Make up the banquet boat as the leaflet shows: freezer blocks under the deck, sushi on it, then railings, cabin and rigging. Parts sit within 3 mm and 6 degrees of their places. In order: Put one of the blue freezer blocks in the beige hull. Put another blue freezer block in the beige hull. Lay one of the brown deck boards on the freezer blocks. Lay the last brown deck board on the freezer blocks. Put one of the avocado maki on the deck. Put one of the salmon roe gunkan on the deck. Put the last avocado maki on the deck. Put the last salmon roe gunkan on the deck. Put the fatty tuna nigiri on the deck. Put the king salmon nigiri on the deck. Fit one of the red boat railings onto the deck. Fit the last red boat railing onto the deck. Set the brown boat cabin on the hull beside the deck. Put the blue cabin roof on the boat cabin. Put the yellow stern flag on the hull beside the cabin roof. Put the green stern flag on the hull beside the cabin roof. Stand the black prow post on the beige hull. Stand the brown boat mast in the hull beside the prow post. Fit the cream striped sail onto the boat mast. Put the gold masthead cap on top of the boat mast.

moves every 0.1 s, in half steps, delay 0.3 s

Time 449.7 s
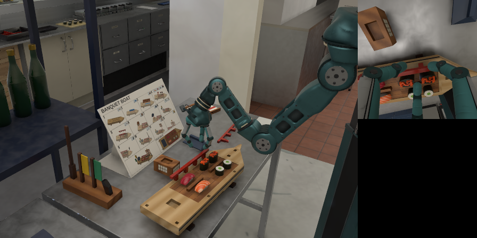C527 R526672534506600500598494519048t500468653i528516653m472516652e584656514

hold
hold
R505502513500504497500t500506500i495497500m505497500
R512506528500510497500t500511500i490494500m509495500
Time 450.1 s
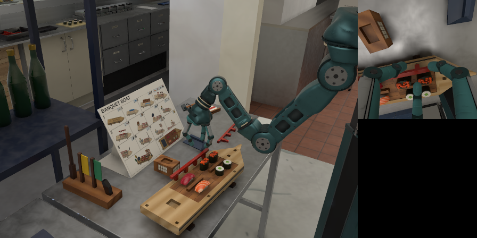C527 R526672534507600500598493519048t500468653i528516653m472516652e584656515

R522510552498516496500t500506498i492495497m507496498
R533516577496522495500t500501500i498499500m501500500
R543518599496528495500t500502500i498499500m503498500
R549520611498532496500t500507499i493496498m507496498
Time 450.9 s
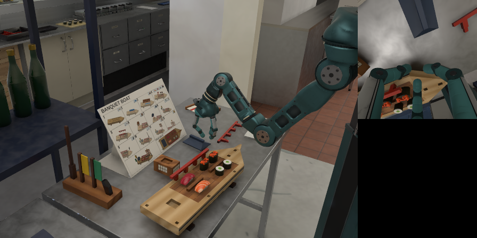C527 R538677560511599494599488492024t500480652i517510651m483510651e589655525

R560520609504530501500t500496502m494503503
R560522609506530502500
R557524599509526501500
R552524586510522503500
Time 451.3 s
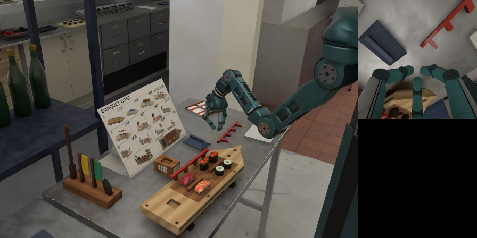C527 R550682585510599491594487469018t500482651i514508651m485508651e594652535

R536524557509514501500
R518526530504508501500
R506520512
R500512503503500500500
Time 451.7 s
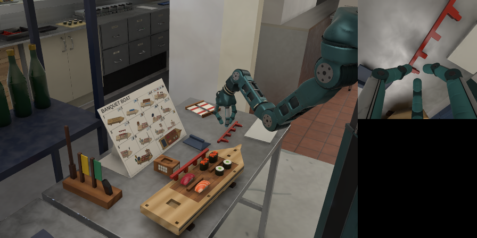C527 R562687605507600494587491451026t500479652i519511653m482511652e600649543

R498506499
hold
hold
hold
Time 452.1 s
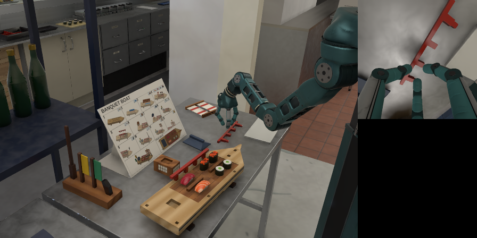C527 R564691608507600496586491449026t500479652i519511653m481511652e602649544

hold
hold
R500500497
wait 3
R500510500
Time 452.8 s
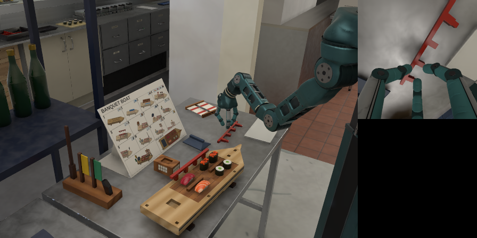C527 R564691607507600496586492449026t500479652i519511653m481511652e602650543

R502520501
R502528501
R502534501
R500534500
R500530500
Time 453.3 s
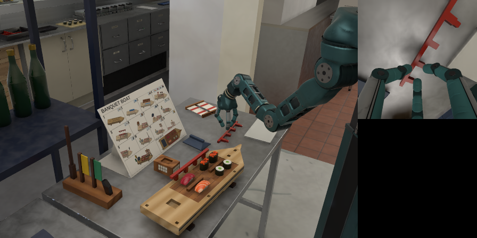C527 R564693607507600496586491449026t500479652i519511653m481511652e602650543

R500526500
R500520500
R500512500
R500506500
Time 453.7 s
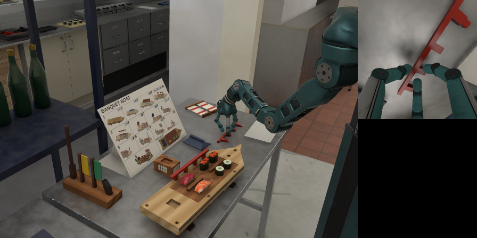C527 R564700607508600496586491449026t500479652i519511653m481511652e602651542

R501506498
hold
Rt500498501
hold
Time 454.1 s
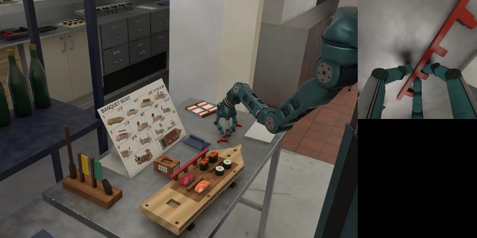C527 R564703608507600496586492449026t500480652i519511653m481511652e603651541

Rt500501501i497498500m502499500
Rt500504501i495497500m504498500
hold
Rt500505500i495497500m504497500
Rt500505500i495497500m504497500
Rt500500499i494497500m505497500
Rt500502499i496498498m503498499
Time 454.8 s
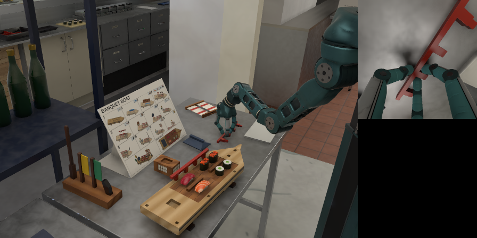C527 R564703608507600497586492449019t500483653i515509653m484509653e603651541

Rt500507497i491495494m508495495
Rt500511495i487492491m513493492
Rt500512495i485491491m514492492
R502504497t500511495m513492492
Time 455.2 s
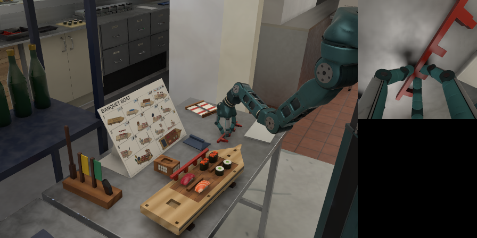C527 R564703608507600497586492449015t500484652i513508654m486508653e603651541

R502496497
R500486497498498499500
R493470495502490494500
R486460488506480487500
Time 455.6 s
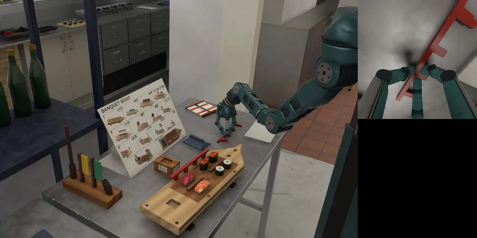C527 R564703608507600496586492449013t500485652i513507653m487508652e603651541

R478458479513466478500
R469460471518452471500
R465464466520446465500
R465468463521442463500
